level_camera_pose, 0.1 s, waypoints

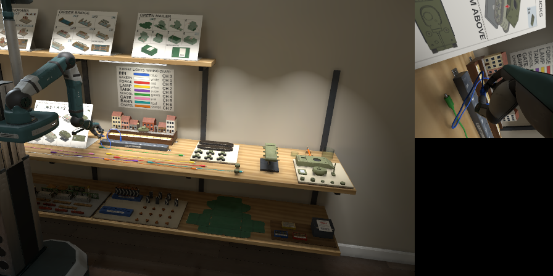R -663 742 1965, 51 83 21, 0 -25 97, 2, tips 18 35 106, 19 58 108, 7 46 62. Base. Camera 822, 1 35 94, 100 -4 0
R334685741551583521500475597002t500500500i500500500m500500500 B500500500

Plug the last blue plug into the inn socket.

R337678754522593529538465585000t502514492i501488493 B499500500
